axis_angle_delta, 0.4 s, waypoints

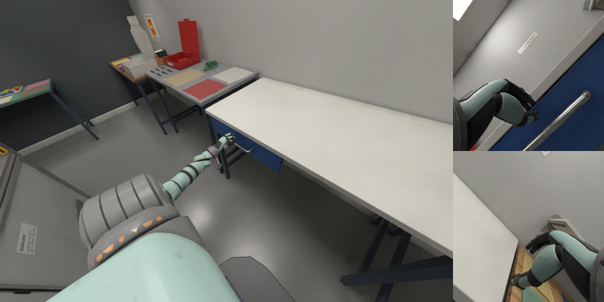R 549 -221 954, 53 0 -85, 85 1 53, 55, tips 13 5 104, 17 73 105, 4 73 105. L 497 542 778, 90 1 -44, -44 -1 -90, 12, tips 12 -28 104, 18 -52 106, 3 -52 106. Base. Head 50 40. Camera 138 66 1324, 37 59 -72, 75 -64 -14

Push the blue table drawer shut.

right position: 0.1 0.0 0.0; rotation: 0.92 0.38 0.01 0.1; gripper: 6.1; thumb: 0.0 -0.3 0.0; index: 0.0 0.3 0.0; middle: 0.0 0.3 0.0
left position: -3.3 -0.4 1.0; rotation: -0.08 0.99 -0.12 2.5; gripper: 2.1; thumb: 0.0 0.6 0.0; index: 0.0 -0.3 -0.1; middle: 0.0 -0.4 0.0
base: 0.0 0.0 0.0
